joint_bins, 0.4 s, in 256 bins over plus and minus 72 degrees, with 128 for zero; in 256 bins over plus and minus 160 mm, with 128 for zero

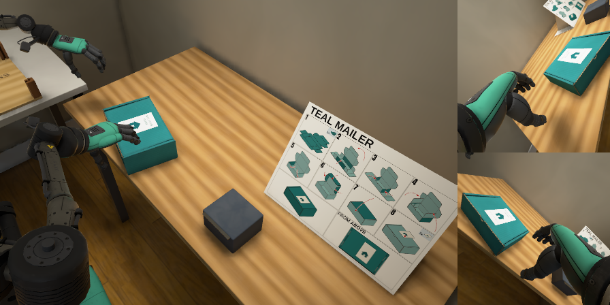R joints 85 51 -98 133 24 -68 81, 437 -52 179, 25 7 -97, 93 28 26, 81, tips 15 -1 124, 21 94 126, 4 95 125, -13 95 122, -28 96 106. L joints 52 83 -60 97 117 -33 -43, 517 363 168, 21 -15 -96, -79 56 -26, 73, tips 15 -3 124, 21 -91 125, 4 -91 125, -12 -91 121, -27 -92 108. Torso joints 304. Base. Camera 303 -741 848, 40 56 -73, 81 -58 0

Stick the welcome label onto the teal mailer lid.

125 92 133 103 139 105 142 215 128 128 128 128 128 128 128 128 128 128 128 128 128 128 128 128 128 128 128 128 128 128 194 128 128 128 128 128 128 128 128 128 128 128 128 128 128 128 128 128 128 128
